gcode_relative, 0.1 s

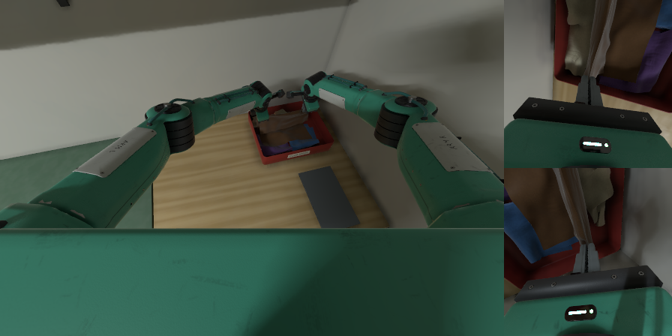R 842 -254 132, 36 -5 -93, 91 23 34, 3. L 789 -45 130, 36 -8 -93, -91 -23 -34, 2. Base. Head 0 60. Camera 125 -2 815, 50 0 -87, 0 -100 0

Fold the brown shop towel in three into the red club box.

T1 G91 G1 X2.8 Y0.7 Z-0.6 A0.1 B0.1 C0.0 S1.7
T2 G91 G1 X2.9 Y0.5 Z-0.5 A0.0 B0.2 C0.0 S1.2
